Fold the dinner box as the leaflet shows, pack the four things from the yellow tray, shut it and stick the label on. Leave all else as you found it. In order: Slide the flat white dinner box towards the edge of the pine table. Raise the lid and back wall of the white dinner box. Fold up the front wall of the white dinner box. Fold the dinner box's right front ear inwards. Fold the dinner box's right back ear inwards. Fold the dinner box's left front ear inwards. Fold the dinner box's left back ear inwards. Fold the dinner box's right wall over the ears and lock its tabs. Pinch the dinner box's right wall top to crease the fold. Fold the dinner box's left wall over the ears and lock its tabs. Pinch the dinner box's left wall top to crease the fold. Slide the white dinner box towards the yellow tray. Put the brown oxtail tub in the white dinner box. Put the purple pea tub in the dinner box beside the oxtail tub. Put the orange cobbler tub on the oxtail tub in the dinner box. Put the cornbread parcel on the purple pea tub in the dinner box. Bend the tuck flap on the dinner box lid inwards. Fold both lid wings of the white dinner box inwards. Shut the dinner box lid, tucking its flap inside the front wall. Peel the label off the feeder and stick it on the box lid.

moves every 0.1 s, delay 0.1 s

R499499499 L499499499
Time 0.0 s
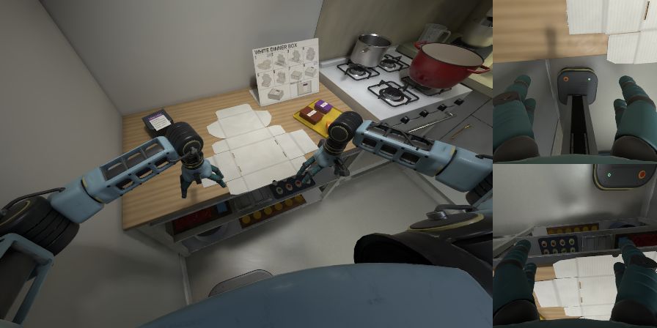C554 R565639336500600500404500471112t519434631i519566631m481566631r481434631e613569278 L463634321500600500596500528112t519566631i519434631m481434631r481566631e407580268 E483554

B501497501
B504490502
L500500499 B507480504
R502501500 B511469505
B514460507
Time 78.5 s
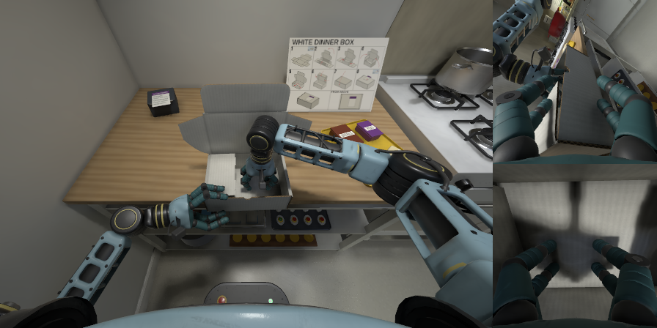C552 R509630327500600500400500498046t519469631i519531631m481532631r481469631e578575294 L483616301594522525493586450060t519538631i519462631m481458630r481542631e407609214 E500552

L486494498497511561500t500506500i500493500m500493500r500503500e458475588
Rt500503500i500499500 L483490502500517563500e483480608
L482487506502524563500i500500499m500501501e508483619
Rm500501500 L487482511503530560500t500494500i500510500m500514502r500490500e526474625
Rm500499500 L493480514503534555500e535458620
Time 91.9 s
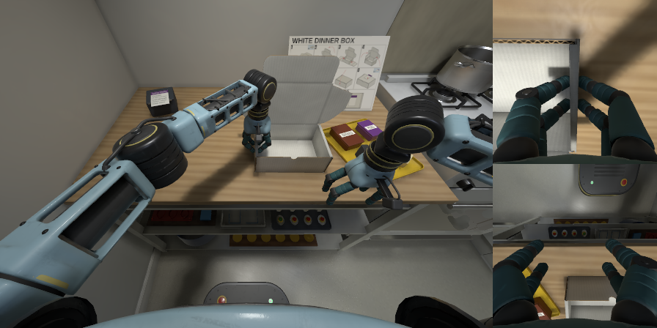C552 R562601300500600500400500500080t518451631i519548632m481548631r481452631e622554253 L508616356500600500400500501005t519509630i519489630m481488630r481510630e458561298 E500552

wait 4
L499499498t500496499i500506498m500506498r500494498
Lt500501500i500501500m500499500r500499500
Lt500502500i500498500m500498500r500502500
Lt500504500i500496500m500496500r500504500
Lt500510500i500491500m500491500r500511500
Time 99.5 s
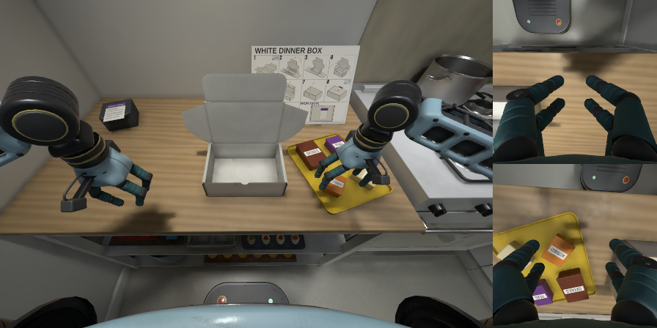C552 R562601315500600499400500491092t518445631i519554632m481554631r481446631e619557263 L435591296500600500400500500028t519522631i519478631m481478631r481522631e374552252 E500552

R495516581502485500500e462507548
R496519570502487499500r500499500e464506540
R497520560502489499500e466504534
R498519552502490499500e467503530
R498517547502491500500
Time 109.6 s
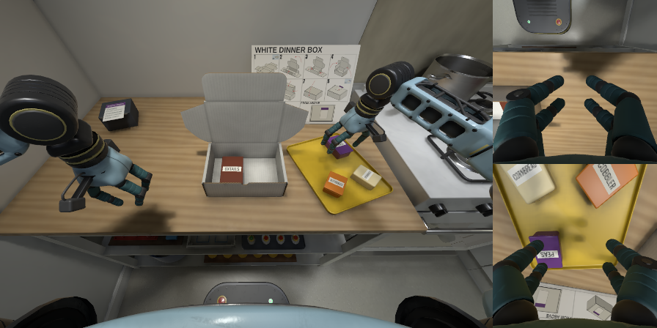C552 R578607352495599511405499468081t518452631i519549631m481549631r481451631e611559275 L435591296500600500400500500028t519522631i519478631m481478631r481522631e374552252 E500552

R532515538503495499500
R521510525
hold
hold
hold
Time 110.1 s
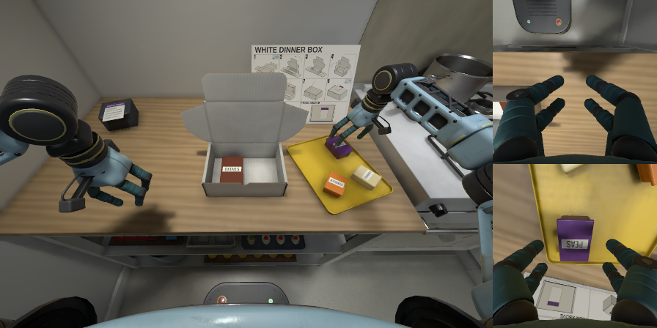C552 R588611363495599513407500463081t518452631i519549631m481549631r481451631e605560281 L435591295500600500400500500028t519522631i519478631m481478631r481522631e374552251 E500552

hold
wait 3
R499500499
R498500499
hold
hold
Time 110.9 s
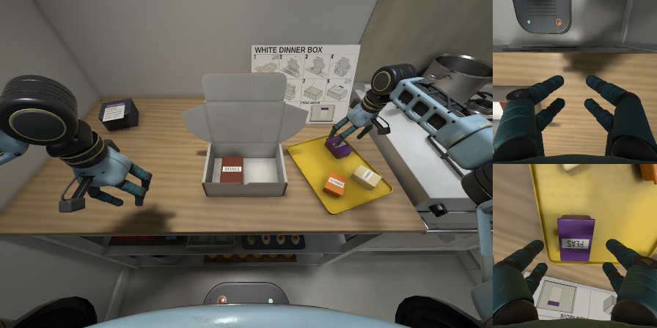C552 R588612364495599513407501463081t518452631i519549631m481549631r481451631e605561281 L435591295500600500400500500028t519522631i519478631m481478631r481522631e374552252 E500552

hold
R500499499
hold
R500501499
R500511500500502500500
R500523501500503500500e496505502
R500531501
R500532500
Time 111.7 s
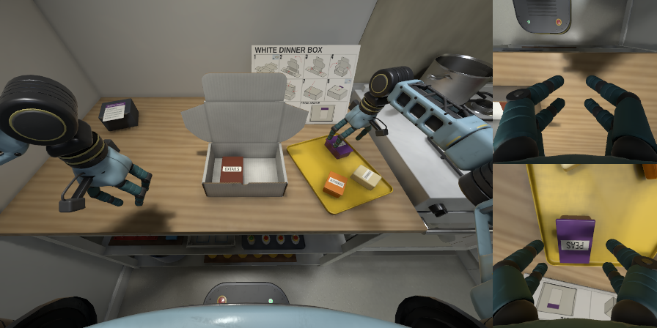C552 R588614364496599513406500465081t518452631i519549631m481549631r481451631e604561281 L435591296500600500400500500028t519522631i519478631m481478631r481522631e374552252 E500552

R500530499500501500500
R500525498t500507500i500494500m500494500r500506500
R500516499t500513500i500488500m500488500r500512500
Rt500513500i500488500m500488500r500512500
Rt500512500i500488500m500488500r500512500
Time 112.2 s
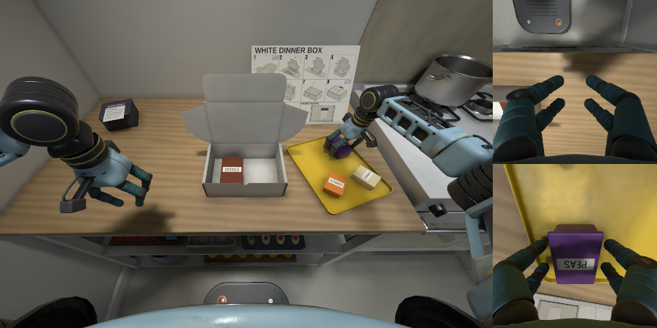C552 R588626364496599513406500466070t518458631i519544631m481544631r481456631e603565281 L435591295500600500400500500028t519522631i519478631m481478631r481522631e374552252 E500552

Rt500512500i500488500m500488500r500512500
Rt500507500i500488500m500488500r500512500
Rt500502500i500496500m500497500r500502500
R500500498t500505499i500490499m500491499r500507499
Rt500509498i500485497m500486497r500512497
Ri500486497
hold
Rm500488498
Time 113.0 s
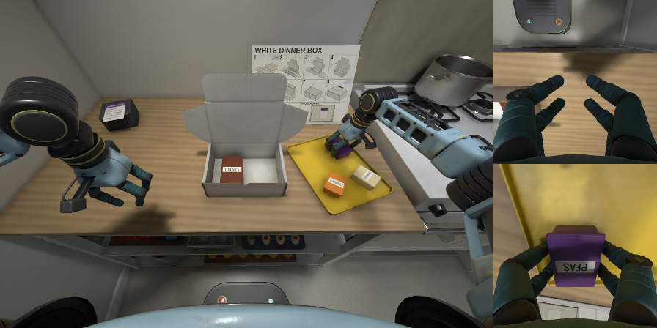C552 R588627364496599513406500466051t518467631i519535631m481534631r481467631e603566281 L435591295500600500400500500028t519522631i519478631m481478631r481522631e374552252 E500552

Rr500512498
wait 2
R498474498
R495451493500501500500
R484440479501503500500
R473445462500505500500
R462457447500507500500
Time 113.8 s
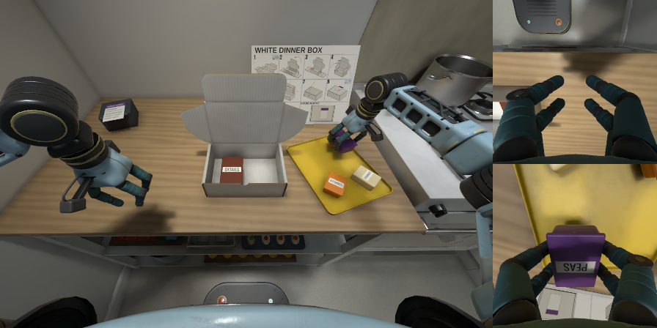C552 R585614361496599514405501468051t518467631i519535631m481534631r481467631e605562280 L435591295500600500400500500028t519522631i519478631m481478631r481522631e374552251 E500552

R455466440500508501500e522490476
R447474440499509501500e515490483
R440479445499509501500
R432486456499510500500
R424491469499510500500
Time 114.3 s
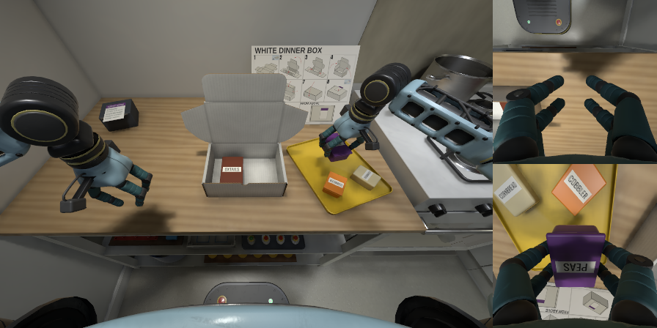C552 R566603341497599515402501478051t518467631i519535631m481534631r481467631e613558272 L435591296500600500400500500028t519522631i519478631m481478631r481522631e374552252 E500552

R419495481499510501500
R416498490499509501500
R415500494500509501500
R415500496500509501500e442501542
R415500496500509501500
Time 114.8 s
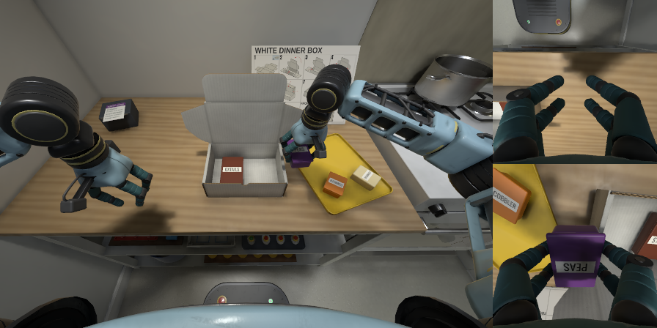C552 R535602335499599514400501491051t518467631i519535631m481534631r481467631e601560284 L435591296500600500400500500028t519522631i519478631m481478631r481522631e374552252 E500552

R419504497500508501500
R441526500
R466550503
R487562503501501501500
R498561502
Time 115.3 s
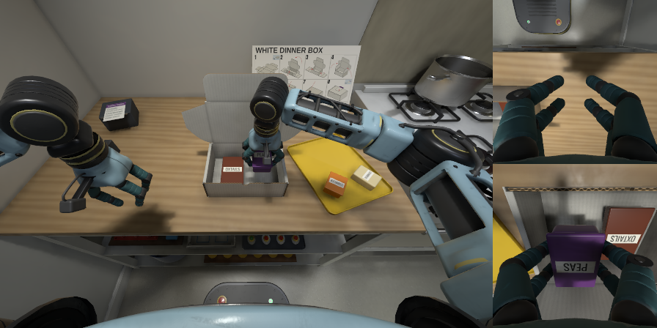C552 R511610336501599513400501500051t518467631i519535631m481534631r481467631e581562296 L435591295500600500400500500028t519522631i519478631m481478631r481522631e375552252 E500552

R501548500
R501535499
R501521499
hold
R502504499500500500500
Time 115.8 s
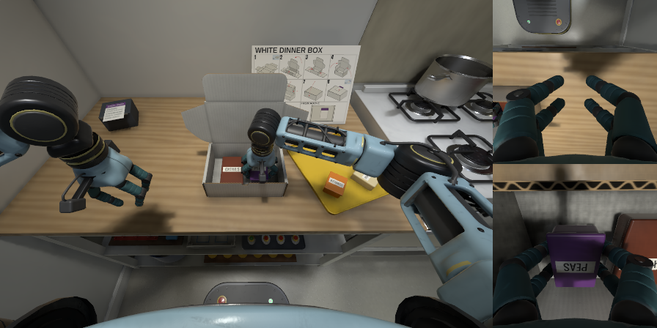C552 R510626336500599514400500500051t518467631i519535631m481534631r481467631e579570294 L435591295500600500400500500028t519522631i519478631m481478631r481522631e374552252 E500552

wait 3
R501500499t500504499i500493499m500494499r500506499
Rt500501500i500500501m500501500r500500501
Rt500498500i500502500m500502500r500498500
Rt500496500i500504500m500504500r500496500
Rt500490500i500508500m500508500r500491500
Rr500493500
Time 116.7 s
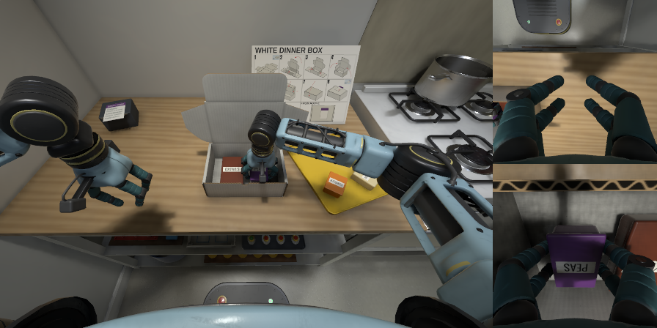C552 R510627336500599514400500500057t518464631i519538631m481537631r481464631e579571294 L435591296500600500400500500028t519522631i519478631m481478631r481522631e374552252 E500552

Rt500495500i500504500m500504500
Ri500503499
R500484499
R500458499e501479505
R505436495500501500500r500499500
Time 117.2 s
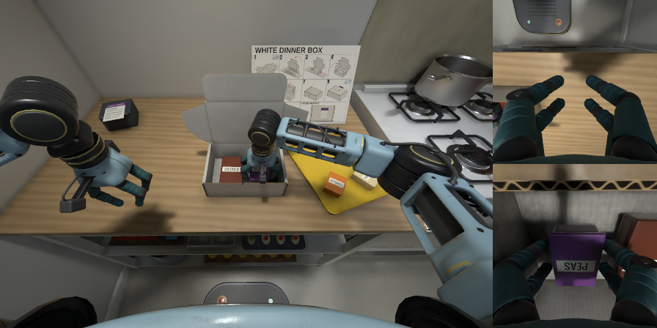C552 R510625336500599514400500500069t518458631i519543631m481542631r481458631e579571294 L435591295500600500400500500028t519522631i519478631m481478631r481522631e374552252 E500552

R514425489500502500500i500499500
R533436483499506500500t500498500i500501500m500503500r500497500
R556457482497511501500
R575480483495517501500t500496500i500503500m500504500r500496500
R586495484494521501500
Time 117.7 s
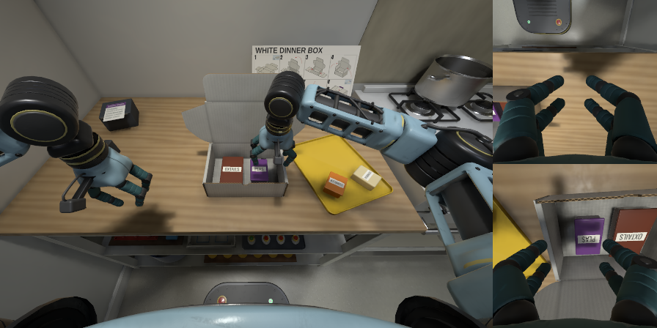C552 R521602332500599513400499507072t518456631i519544631m481545631r481456631e587561294 L435591296501600500400501500028t519522631i519478631m481478631r481522631e374552252 E500552

R589506484493523501500
R589515484493524501500e557500449
R583520485494523501500e549499449
R573522487495520501500e539496454
R563521489495517500500e529498461
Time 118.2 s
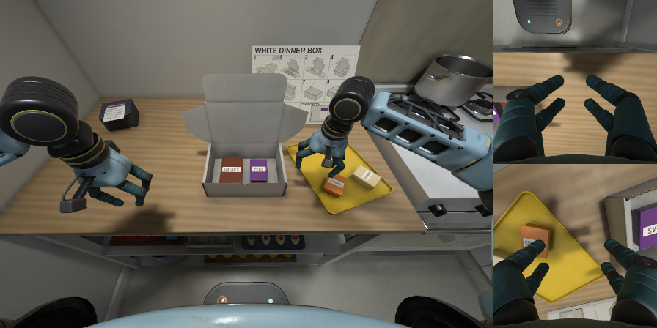C552 R553606326500600505407498536076t518453631i519546631m481546631r481454631e609561276 L435591296501600500400501500028t519522631i519478631m481478631r481522631e374552252 E500552

R557520490496515500500
R546517492496513500500
R530511494
hold
hold
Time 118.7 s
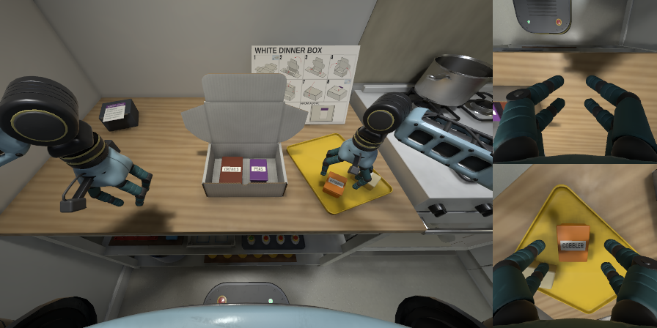C552 R571613323500600500414500552077t518453631i519546631m481546631r481453631e618560263 L435591296500600500400500500028t519522631i519478631m481478631r481522631e374552252 E500552

hold
hold
hold
R499511499
R499522499
R499530499
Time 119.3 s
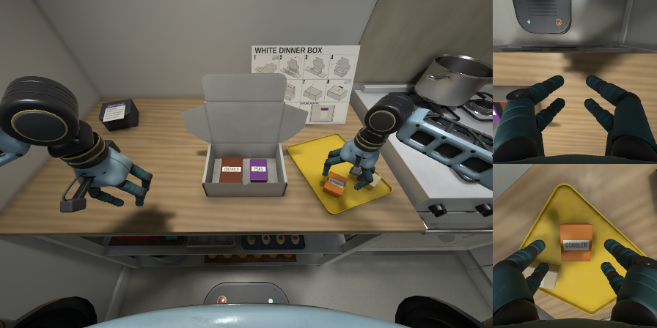C552 R572614323500600500415500552077t518453631i519546631m481546631r481453631e619560262 L435591296500600500400500500028t519522631i519478631m481478631r481522631e374552252 E500552

R500531499
R500527499
R500523499t500506500i500493500m500495500r500506500
R500515499t500512500i500487500m500489500r500512500
Rt500512500i500487500m500489500
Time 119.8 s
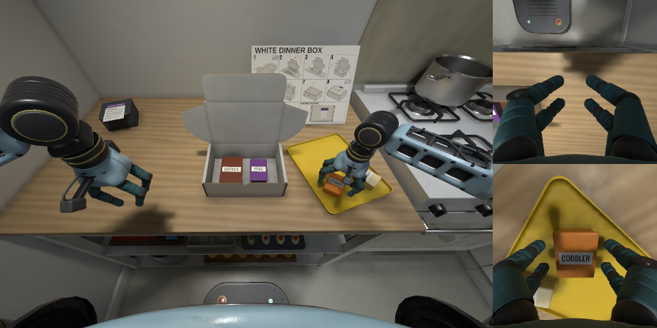C552 R572625323500600500415500552075t518455631i519545631m481546631r481454631e618563262 L435591296500600500400500500028t519522631i519478631m481478631r481522631e374552252 E500552

Rt500512500i500488500m500489500r500512500
Rt500512500i500488500m500488500r500512500
R500500499t500499500i500501500m500488500r500512500
Rt500502499i500495499m500496499r500503499
Rt500506499i500489498m500492498r500507498
Rt500510498i500484497m500487497r500513497
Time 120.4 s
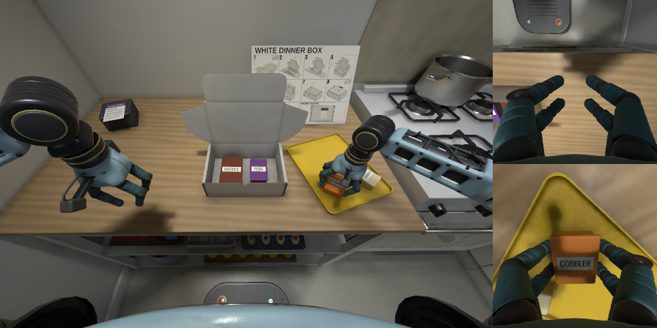C552 R572627323500600500415500552051t518467631i519534631m481534632r481467632e618564262 L435591296500600500400500500028t519522631i519478631m481478631r481522631e374552252 E500552

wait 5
R496472499
R489448500500498500500
R468439503501494500500
R445447506500490500500e477492539
R427460509500486500500
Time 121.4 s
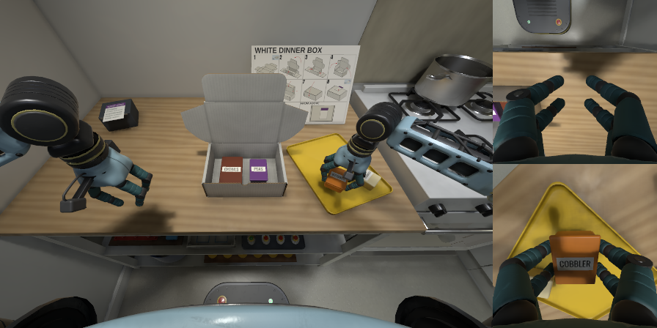C552 R569616323500600500414500551049t518468631i519533631m481533631r481468631e617562264 L435591296500600500400500500028t519522631i519478631m481478631r481522631e374552252 E500552

R417469511500484500500
R413475511500483500500
R411479510500483500500
R409485510500483500500
R409491510501483500500
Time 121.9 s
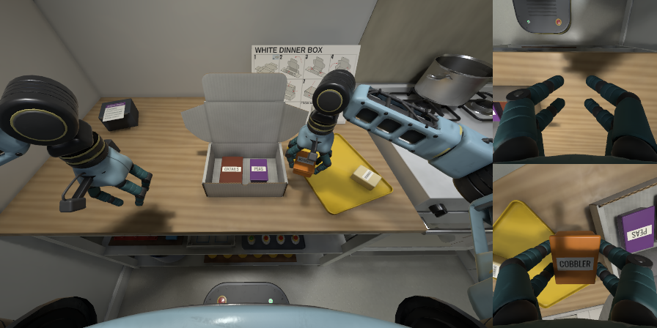C552 R539603328500600500405501533049t518468631i519533631m481533631r481468631e600561285 L435591296500600500400500500028t519522631i519478631m481478631r481522631e374552252 E500552

R408496510501483501500e422494535
R408499510501483501500e419492527
R408500510501483501500e416490519
R413505510501484501500
R436526510501488501500
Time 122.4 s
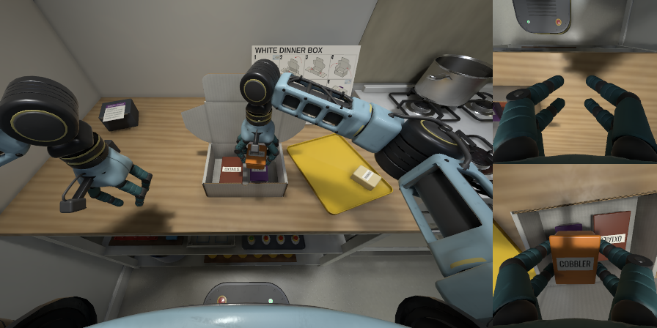C552 R503601333501600499401501510049t518468631i519533631m481533631r481468631e570559299 L435591295500600500400500500028t519522631i519478631m481478631r481522631e374552252 E500552

R464547509
R487551506
R499541503
R502525501
hold
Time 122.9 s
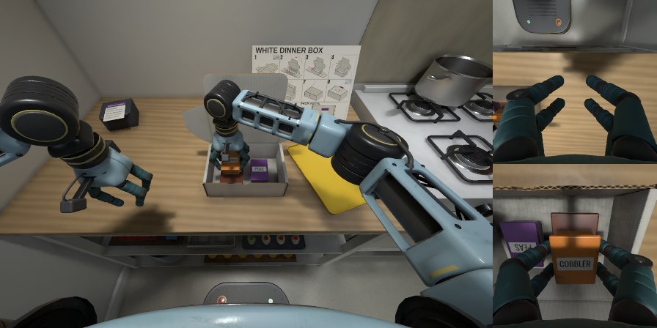C552 R487615336501600499400501500049t518468631i519533631m481533631r481468631e554563299 L435591295500600500400500500028t519522631i519478631m481478631r481522631e374552252 E500552

hold
hold
hold
hold
hold
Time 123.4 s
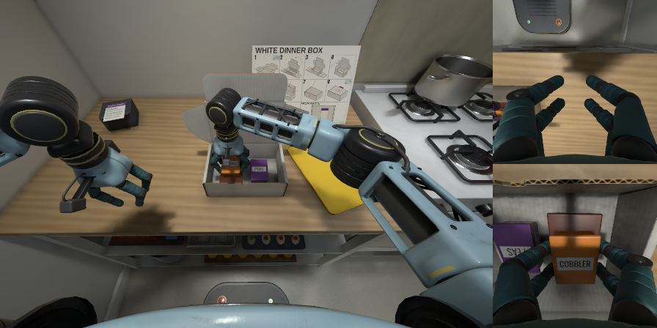C552 R487618336500600500400500500049t518468631i519533631m481533631r481468631e554565299 L435591295500600500400500500028t519522631i519478631m481478631r481522631e374552252 E500552

hold
R502499499
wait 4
Rt500504499i500493499m500494499r500506499
R501500499t500501500i500501500m500501500r500501500
Rt500498500i500502500m500502500r500498500
Rt500496500i500504500m500504500r500496500
Rt500491500i500508500m500508500r500491500
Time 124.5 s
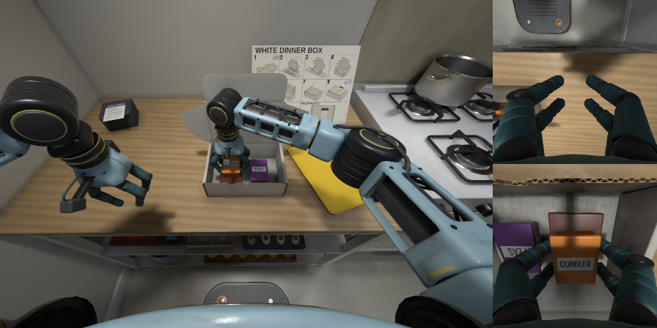C552 R488618336500600500400500500053t518466631i519535631m481535631r481466631e555565299 L435591295500600500400500500028t519522631i519478631m481478631r481522631e374552252 E500552

Ri500507500m500507500
Rt500495500i500504500m500504500r500495500
hold
R503485497
R505460494
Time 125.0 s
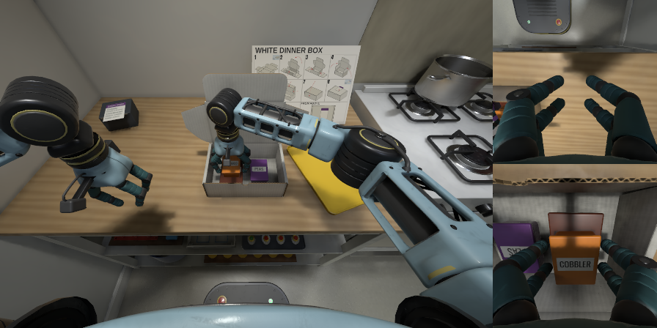C552 R488618336500600500400500500067t518458631i519541631m481541631r481459631e554565299 L435591295500600500400500500028t519522631i519478631m481478631r481522631e374552252 E500552

R519446491500498500500i500501500m500501500r500499500e520476504
R540451488500495500500
R562466488500490500500t500498500i500502500m500502500r500497500
R579482491500487500500r500498500
R587492494499485500500t500497500i500503500m500503500r500497500
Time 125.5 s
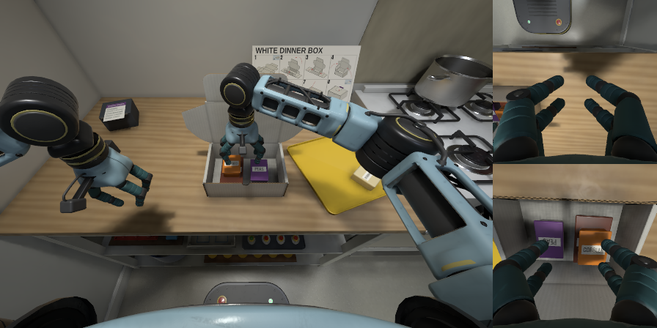C552 R500602333500600501400500494069t518457631i519542631m481543631r481457631e565559300 L435591295501600500400501500028t519522631i519478631m481478631r481522631e374552252 E500552

R591498496499484499500
R591500496499483499500t500498500i500503500m500503500r500497500
R591503496499483499500r500498500e567497464
R591505496499483499500t500499500
R592508497499483499500r500499500
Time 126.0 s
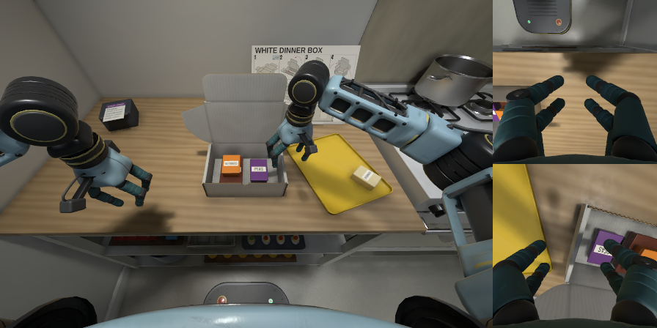C552 R533602332499600501404500473075t518455631i519546631m481546631r481455631e593560290 L435591295501600500400501501028t519522631i519478631m481478631r481522631e374552251 E500552

R591511497499483499500
R590514497500483499500
R590516496500483499500
R589518496500483499500
R584517496500484499500
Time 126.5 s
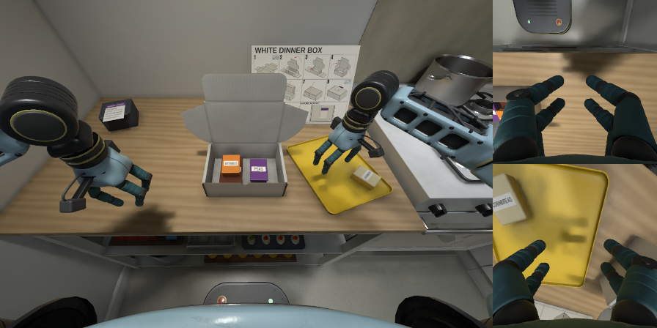C552 R568606331499600500412500452075t518454631i519546631m481546631r481454631e613559272 L435591296501600500400501500028t519522631i519478631m481478631r481522631e374552252 E500552

R575516497500486499500
R566514498500487499500
R560513498500488499500
R549510498500491499500
R532506498500494499500
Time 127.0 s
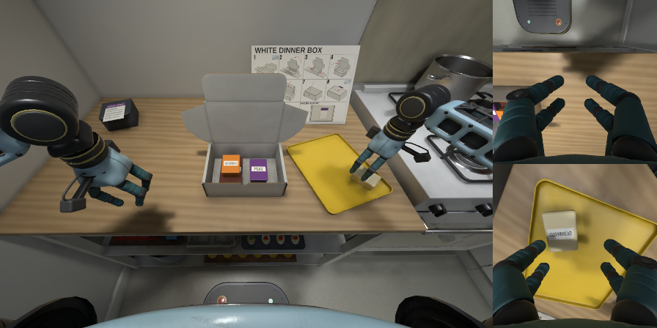C552 R595612331499600500423500436075t518454631i519546631m481546631r481454631e620558259 L435591296500600500400500500028t519522631i519478631m481478631r481522631e374552252 E500552

R516503498
hold
hold
hold
hold
hold
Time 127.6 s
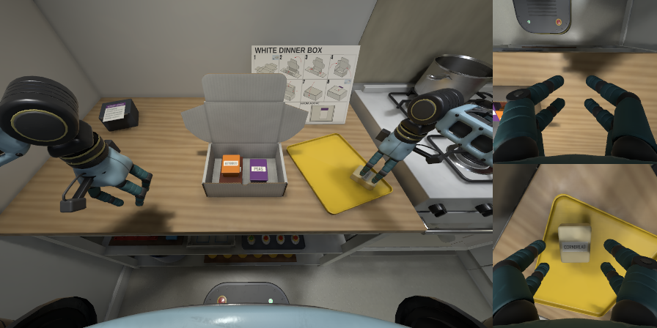C552 R601614330500600500425500433075t518454631i519546631m481546631r481454631e622558256 L435591296500600500400500500028t519522631i519478631m481478631r481522631e374552252 E500552

R499499499
R498499499
R497499499
R498499499
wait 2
R500510500t500502500i500498500m500499500r500501500
R501521500t500501500i500499500
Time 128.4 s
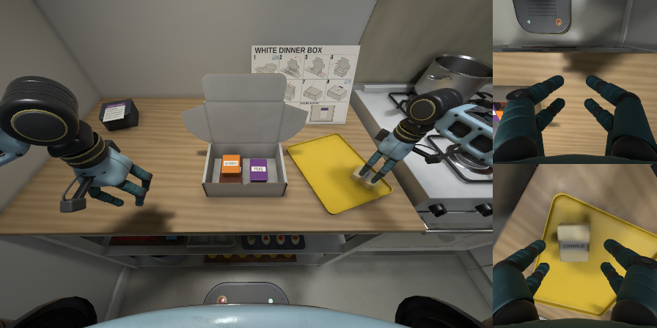C552 R601614330500600500426500433075t518454631i519546631m481546631r481454631e621558256 L435591296500600500400500500028t519522631i519478631m481478631r481522631e374552252 E500552

R501529500500499500500
R501530499e499504501
R501526499
R500522499501500500500t500507500i500494500m500495500r500505500
R500514499t500513500i500488500m500488500r500512500
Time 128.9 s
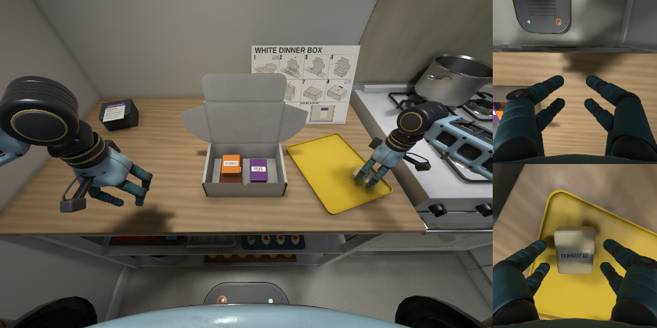C552 R601623330500600499426500433074t518455631i519545631m481545631r481455631e621560257 L435591296500600500400500500028t519522631i519478631m481478631r481522631e374552252 E500552

Rt500513500i500488500
Rt500512500i500488500m500488500r500512500
Rt500499500i500501500m500497500r500512500
Rt500501500i500498500r500502500
Rt500505499i500492499m500492499r500506499
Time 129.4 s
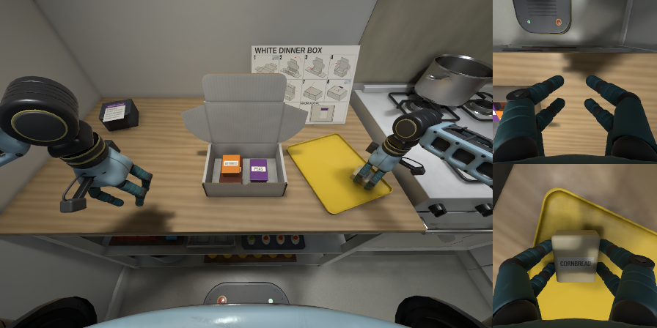C552 R601627331500600500426500433056t518465631i519537631m481537632r481466632e621560257 L435591296500600500400500500028t519522631i519478631m481478631r481522631e374552252 E500552

Rt500509499i500485498m500486498r500510498
Rt500510498i500484497m500485497r500513497
Ri500485498
Rm500486498
Rt500509499
Rr500513498
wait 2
R497475499
R491452499500502500500
R473442500500506500500
R453448501500511500500
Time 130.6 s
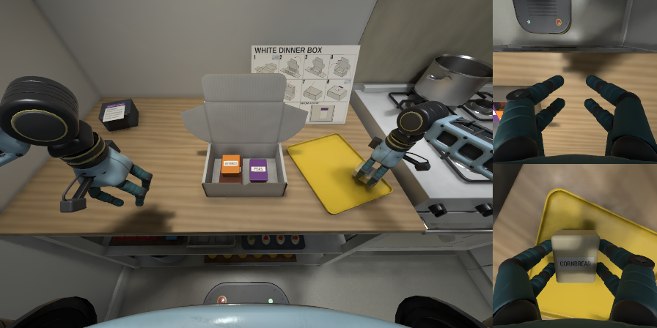C552 R600619330500600500425500434053t518466631i519536631m481535631r481466631e621559257 L435591296500600500400500500028t519522631i519478631m481478631r481522631e373552252 E500552

R434461502500515500500
R424471503500518500500e482499535
R419477502500519500500e476500541
R417480502500520500500e472500543
R416483501500520501500e466502545
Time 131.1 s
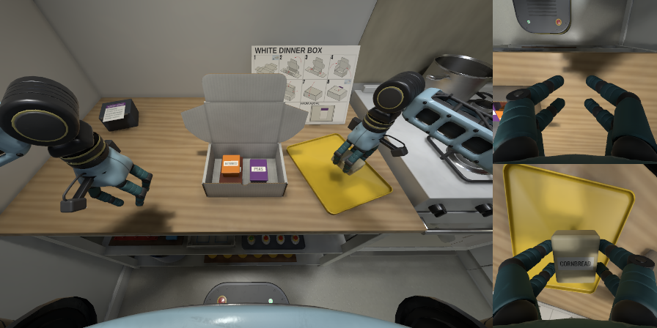C552 R574606332501600500413501451053t518466631i519536631m481535631r481466631e617558266 L435591296500600500400500500028t519522631i519478631m481478631r481522631e374552252 E500552

R416486502500520501500e461501546
R416491502500520501500
R416496502500519501500
R415499502500519501500
R415500502500519501500
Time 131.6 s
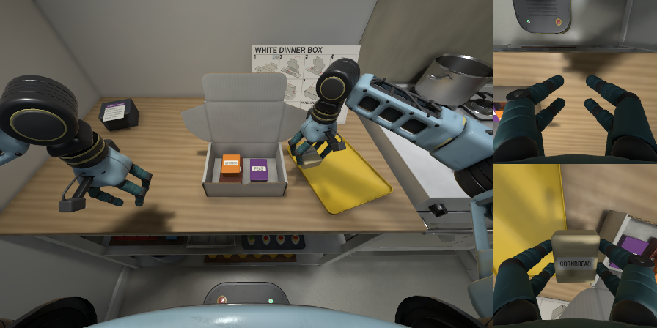C552 R542601333501600500403501475053t518466631i519536631m481535631r481466631e602558284 L435591296500600500400500500028t519522631i519478631m481478631r481522631e374552252 E500552

R415501502500520501500
R419505502501519501500
R441526504501514501500e451509517
R466547505e470518507
R487551504e488519500
